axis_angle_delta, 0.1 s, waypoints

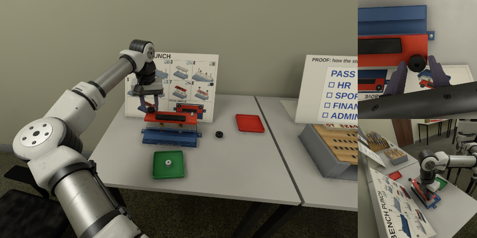R 792 166 115, 1 -1 -100, -17 99 -1, 39. Base. Head 5 40. Camera 255 7 515, 76 6 -64, 8 -100 0

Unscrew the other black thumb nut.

position: 0.0 0.0 0.0; rotation: 0.00 0.00 -1.00 7.0; gripper: 1.9
base: 0.0 0.0 0.0
head: -0.9 0.1
